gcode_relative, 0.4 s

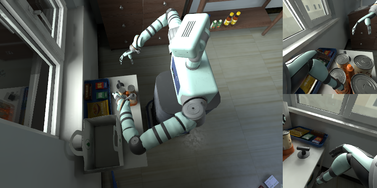R 361 -328 111, 8 50 -86, 99 -15 0, 75, tips 12 -4 105, 18 83 106, 3 83 106. L 426 -38 143, -27 -31 -91, -77 64 0, 75, tips 13 5 105, 18 -83 105, 3 -83 105. Base. Camera 341 417 1277, -5 -37 -93, -99 13 0

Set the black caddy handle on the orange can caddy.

T1 G91 G1 X0.0 Y-0.3 Z-0.1 A0.0 B0.0 C0.0 S75.4
T2 G91 G1 X16.3 Y-75.5 Z20.2 A5.9 B-7.1 C-12.1 S75.6
